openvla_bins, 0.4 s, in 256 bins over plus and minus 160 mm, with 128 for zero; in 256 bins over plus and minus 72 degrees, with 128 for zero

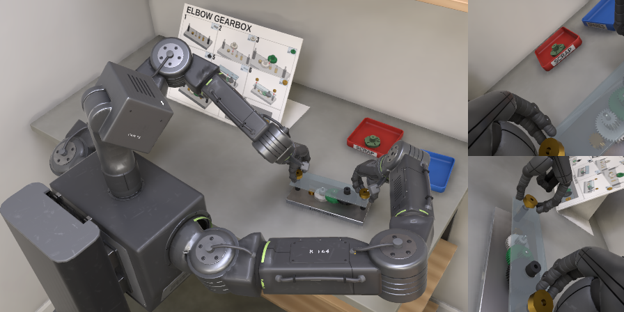R 315 89 1307, 9 73 68, -48 -56 67, 29, tips 13 19 105, 20 60 105, 5 60 106, -8 33 54, -18 33 49. L 161 44 1372, 9 73 68, -52 62 -59, 29, tips 12 -19 105, 20 -60 105, 5 -60 106, -8 -34 55, -18 -33 49. Base. Camera 1909, -8 -72 -69

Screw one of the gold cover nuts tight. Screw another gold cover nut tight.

128 127 128 125 96 98 19 128 134 128 128 125 128 128 124 128 128 128 129 128 128 128 128 128 127 124 96 97 54 129 124 128 128 134 128 129 133 128 128 128 128 128 128 128 128 128 128
